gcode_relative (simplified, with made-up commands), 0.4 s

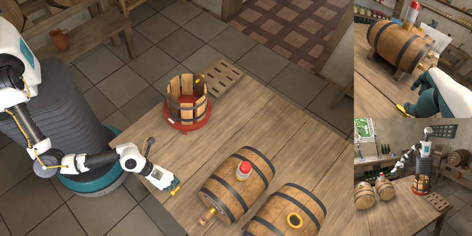R 486 -613 877, 30 -2 -95, 58 -79 20, 18, tips 15 24 124, 15 70 126, 6 44 74, -10 40 66, -21 39 60. Base. Camera 444 -943 1909, 13 50 -85, 94 -33 -5

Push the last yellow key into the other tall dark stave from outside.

G91 G1 X-9.7 Y-15.1 Z-28.2 A13.4 B-6.7 C-5.3 S17.4
